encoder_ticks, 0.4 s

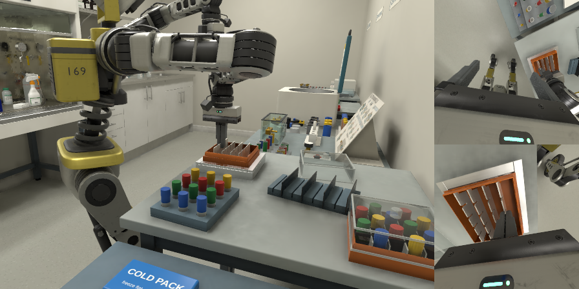R joints 92 59 -107 132 -100 78 36, 317 -202 70, 0 0 -100, -62 78 0, 1. L joints 119 18 -90 89 117 -99 73, 402 27 326, 0 0 -100, 0 -100 0, 110. Torso joints 438. Base. Camera -175 -983 337, 50 82 -28, 86 -51 3
3096,2715,830,3550,914,2937,2456,1,3399,2248,1023,3058,3384,923,2882,110,438,0,0,2048

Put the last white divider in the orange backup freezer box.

3082,2712,824,3543,900,2927,2453,0,3399,2247,1023,3057,3384,923,2882,110,438,0,0,2048
